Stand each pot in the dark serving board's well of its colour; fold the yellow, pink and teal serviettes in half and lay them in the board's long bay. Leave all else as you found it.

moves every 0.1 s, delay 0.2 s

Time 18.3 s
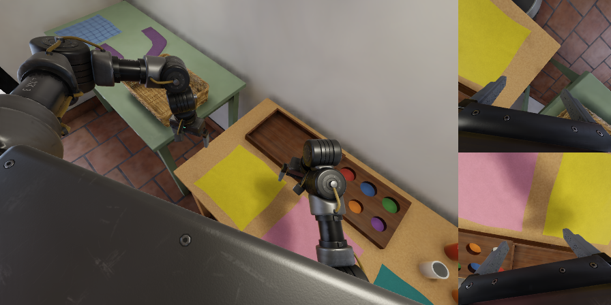C560 R556671318500600500407500536110e559639245 L462669361500600500407500536110e406575346 E521560

L499500499 B499499465
B499499477
L498500500 B500499489
R498500501 L497500500
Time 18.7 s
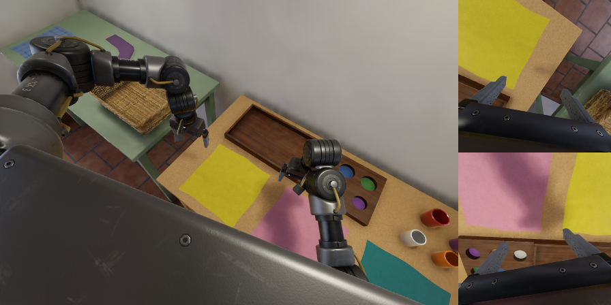C560 R556671318500600500407500536110e559639244 L462669361500600500407500536110e407575347 E521560

R498500501
hold
hold
hold
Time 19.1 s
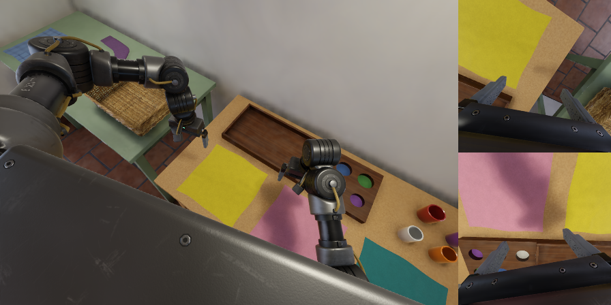C560 R556671318500600500407500536110e560639244 L461669361500600500407500536110e408575348 E521560

B500500500 E499500
E486496
E459488
E426478
